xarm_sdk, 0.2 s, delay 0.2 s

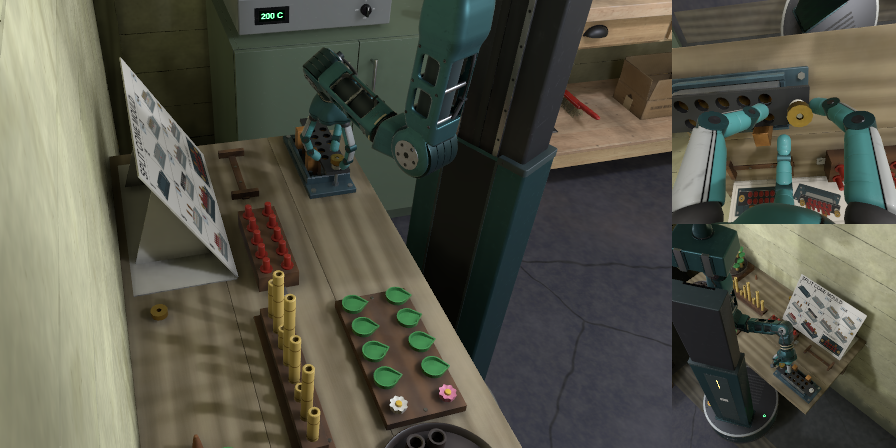R 5 -303 905, 0 1 -100, 89 45 0, 51, tips 0 -30 152, 37 21 155, -25 14 152. Base. Camera 910 545 1741, -57 -51 -64, -70 71 6
arm.set_servo_cartesian([4.5, -302.7, 905.5, 179.7, -0.4, 116.8])
arm.set_gripper_position(292)
arm.move_thumb(0.0, -30.0, 152.4)
arm.move_index(36.8, 21.2, 154.8)
arm.move_middle(-24.8, 14.3, 151.9)
base.move(0.0, 0.0, 0.0)

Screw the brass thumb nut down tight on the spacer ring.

arm.set_servo_cartesian([17.7, -263.4, 905.1, 180.1, 0.1, 116.4])
arm.set_gripper_position(246)
arm.move_thumb(0.0, -29.5, 152.4)
arm.move_index(25.4, 15.2, 152.7)
arm.move_middle(-25.3, 15.2, 152.6)
base.move(0.7, 0.0, 0.1)
